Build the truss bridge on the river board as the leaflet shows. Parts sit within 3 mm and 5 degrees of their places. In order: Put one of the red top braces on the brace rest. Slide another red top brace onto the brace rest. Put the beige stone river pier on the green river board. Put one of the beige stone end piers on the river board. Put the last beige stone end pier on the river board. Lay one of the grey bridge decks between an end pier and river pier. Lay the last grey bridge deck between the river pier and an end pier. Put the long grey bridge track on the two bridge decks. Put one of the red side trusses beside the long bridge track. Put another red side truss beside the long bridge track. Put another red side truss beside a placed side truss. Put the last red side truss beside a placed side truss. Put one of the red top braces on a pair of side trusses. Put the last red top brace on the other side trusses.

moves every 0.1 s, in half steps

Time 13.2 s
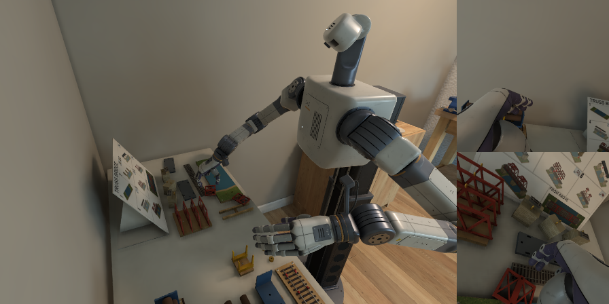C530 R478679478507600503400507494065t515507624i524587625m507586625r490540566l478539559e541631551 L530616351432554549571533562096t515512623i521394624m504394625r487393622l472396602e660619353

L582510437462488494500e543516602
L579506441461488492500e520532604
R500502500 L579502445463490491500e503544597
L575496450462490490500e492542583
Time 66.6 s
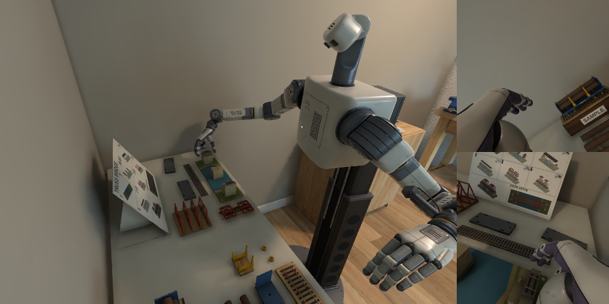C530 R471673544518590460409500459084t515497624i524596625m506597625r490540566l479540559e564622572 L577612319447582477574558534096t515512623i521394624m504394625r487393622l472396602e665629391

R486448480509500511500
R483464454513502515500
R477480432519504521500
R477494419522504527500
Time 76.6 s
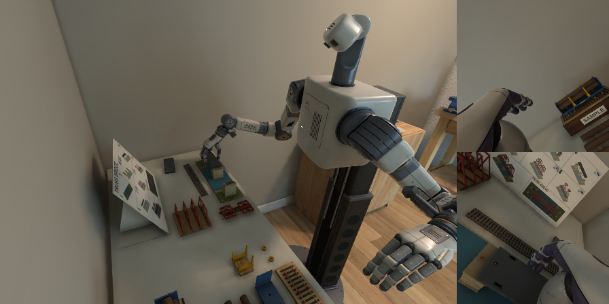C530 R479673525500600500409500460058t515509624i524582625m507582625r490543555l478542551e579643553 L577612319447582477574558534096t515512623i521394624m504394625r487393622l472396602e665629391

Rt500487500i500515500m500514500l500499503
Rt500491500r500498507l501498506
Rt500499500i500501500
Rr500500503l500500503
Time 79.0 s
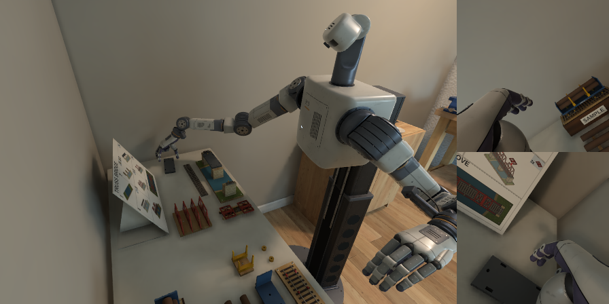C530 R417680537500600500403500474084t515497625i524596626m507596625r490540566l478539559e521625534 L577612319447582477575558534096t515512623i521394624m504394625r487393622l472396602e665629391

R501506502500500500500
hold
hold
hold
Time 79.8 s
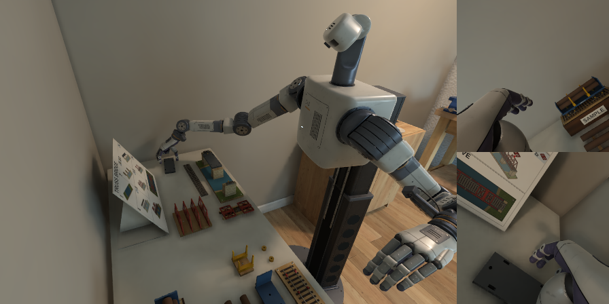C530 R417683537500600500403499474077t515501625i524592626m506592625r490540566l478539559e520625533 L577612319447582477574558534096t515512623i521394624m504394625r487393622l472396602e665629391

R500536500t500503500i500496500m500495500
R500524500t500503500i500496500m500495500
R500512500t500503500i500496500m500495500
Rt500503500i500496500m500495500
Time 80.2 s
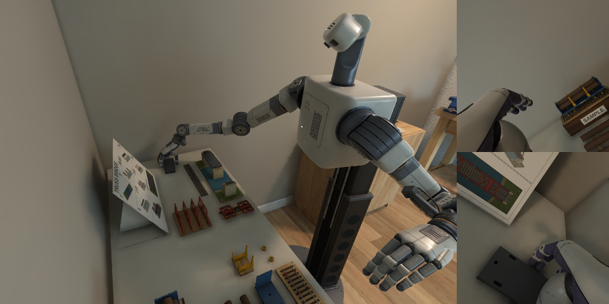C530 R417690537500600500404500474068t515504625i524587626m506586625r490540566l478539559e519624531 L577612319447582477574558534096t515512623i521394624m504394625r487393622l472396602e665629391

Rt500503500i500496500m500495500
Rt500503500i500496500m500495500
Rt500503500i500495500m500495500
Rt500503500i500495500m500495500
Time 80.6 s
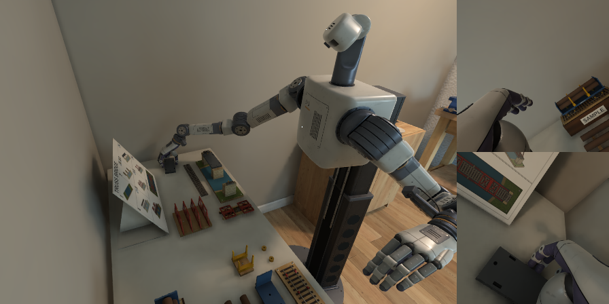C530 R417690537500600500403500474059t515507625i524582626m506580625r490540566l478539559e519624531 L577612319447582477574558534096t515512623i521394624m504394625r487393622l472396602e665629391

Rt500504500i500495500m500495500
Rt500499500i500495500m500499500
Ri500495500
Rt500503500i500498500m500498500
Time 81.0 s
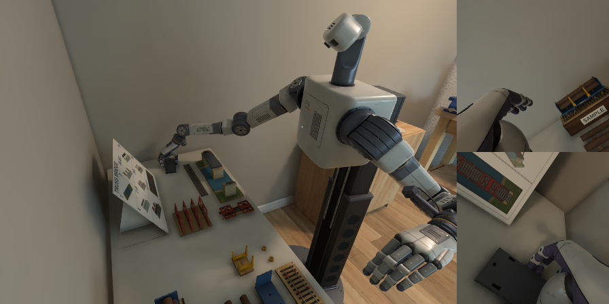C530 R417690537500600500403500474056t515507625i524577626m506578626r490540566l478539559e519624531 L577612319447582477574558534096t515512623i521394624m504394625r487393622l472396602e665629391

Rt500513499i499496499m500494498r500500498l501500499
Rt501521498i499493499m500491498r500500497l501500497
Rt501523497i499491498m500490497
Rt501522497i499489498m500488497r500500497
Rr500500497l500500498
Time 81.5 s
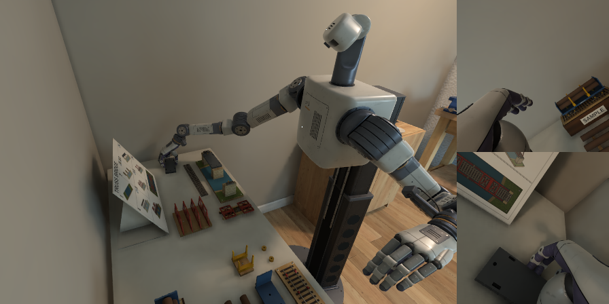C530 R417690537500600500403500474052t515510624i524577625m506577625r490540563l479539556e519624531 L577612319447582477574558534096t515512623i521394624m504394625r487393622l472396602e665629391

R502494499l500500498
R503484498t501522497r500500497l500501498
R514474492500500504500
R533466481501498511500r500501497l500501498
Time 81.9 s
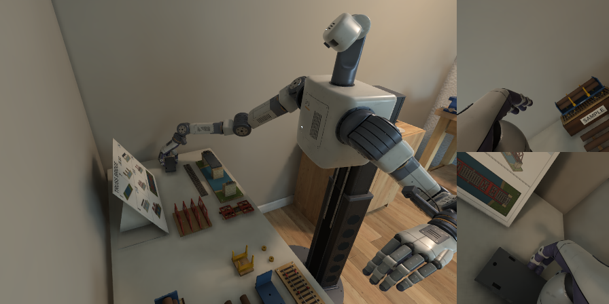C530 R418687536499600500403499474052t515510624i524577625m506576625r490540559l479540554e521627533 L577612319447582477575558534096t515512623i521394624m504394625r487393622l472396602e665629391

R552464470501496518500
R570462462502496527500
R582464453503496533500r499501499l500501498
R589466449503494537500
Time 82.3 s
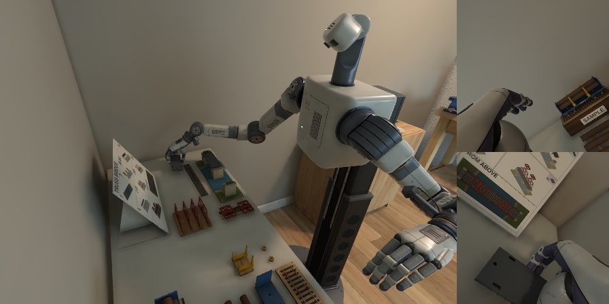C530 R431680529482598502406483472052t515510624i524577625m506576625r490541557l478541552e543641539 L577612319447582477575558534096t515512623i521394624m504394625r487393622l472396602e665629391

R589468447503494537500
R593468445504494535500r500501499e626546490
R596468443505494529500e621538482
R596468443504494519500e605526479
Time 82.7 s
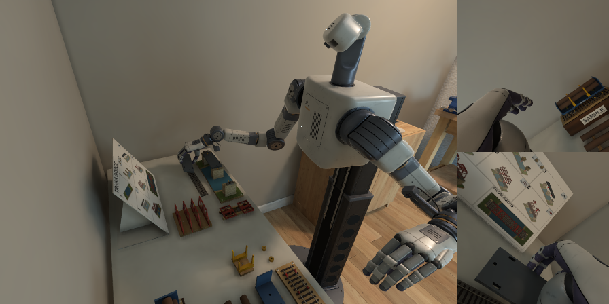C530 R449673518459591504414462467052t515510624i524577625m506576625r490542556l478542551e569651538 L577612319447582477574558534096t515512623i521394624m504394625r487393622l472396602e665629391

R594470444503492505500e584514482
R593470442501492490500
R592472443500494477500
R586474444499494466500
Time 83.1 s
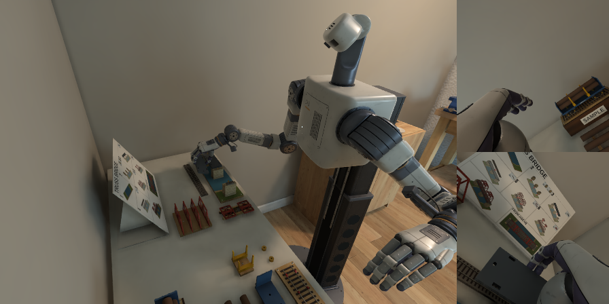C530 R468667507462592503414466463052t515510624i524577625m506576625r490542556l478542551e583653534 L577612319447582477574558534096t515512623i521394624m504394625r487393622l472396602e665629391

R582480446499494462500
R580486447498494460500
R579492448498494460500
R570502453499494466500
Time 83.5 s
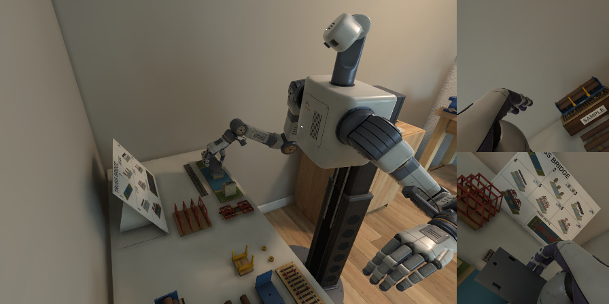C530 R485664496487599501409488460052t515510624i524577625m506576625r490542556l478542551e582653533 L577612319447582477574558534096t515512623i521394624m504394625r487393622l472396602e665629391

R558514460498496473500
R536522475499498482500
R518522487499498491500
hold
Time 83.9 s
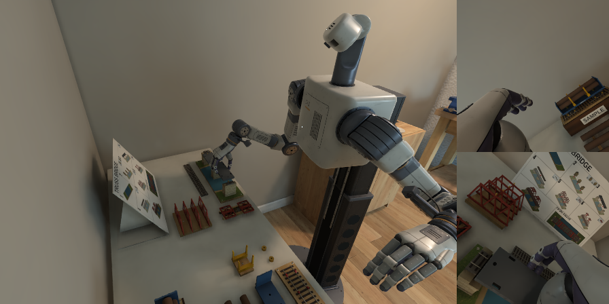C530 R494667491499600500409499458052t515510624i524577625m506576625r490542556l478542551e584654532 L577612319447582477574558534096t515512623i521394624m504394625r487393622l472396602e665629391

hold
R500500500
hold
hold
R498502501
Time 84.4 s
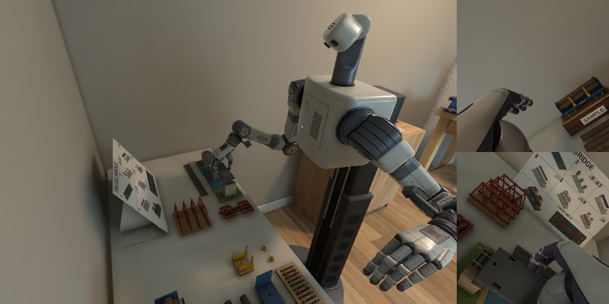C530 R494668490500600500409500458052t515510624i524577625m506576625r490542556l478542551e584654532 L577612319447582477574558534096t515512623i521394624m504394625r487393622l472396602e665629391

R498508501
R500510500501500502500
R502508499
R500506500
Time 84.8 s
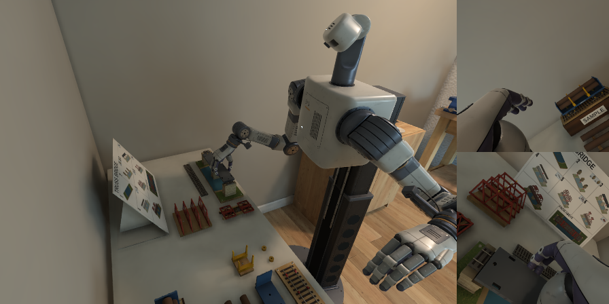C530 R494670491499600501409499458052t515510624i524577625m506576625r490542556l478542551e585654532 L577612319447582477574558534096t515512623i521394624m504394625r487393622l472396602e665629391

R500506500
R500508500
R500510500
R500512500
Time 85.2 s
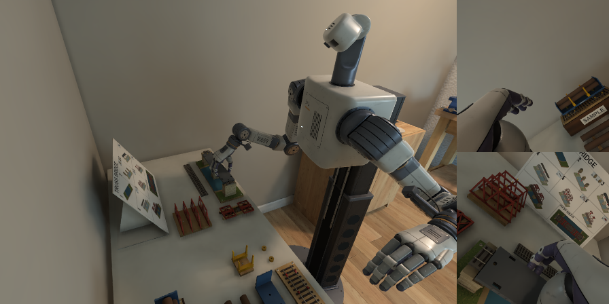C530 R494671491499600501409499458052t516510624i524577625m506576625r490542556l478542551e586654532 L577612319447582477574558534096t515512623i521394624m504394625r487393622l472396602e665629391

R500512500
R500512500
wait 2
Rt501521498i500490499r500501499
Rt500510500i500495500m500495499r500501500
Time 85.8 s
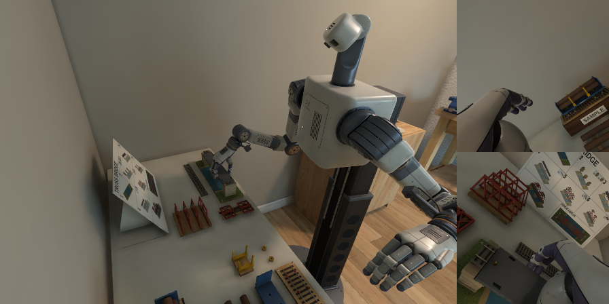C530 R494673490499600501409499458052t516510624i524577625m507576625r490542556l478542551e587654531 L577612319447582477574558534096t515512623i521394624m504394625r487393622l472396602e665629391

Rt500499500i500501500m500501500r500499500
Rt500498500i499502500m500502500r500499500
Rt500496500i499504500m500504500
Rt500494500i500510500m500511500r500499502l500499502
Rr500499504l500499503
Rt499500500i500506500m500506500r500499508l501497504
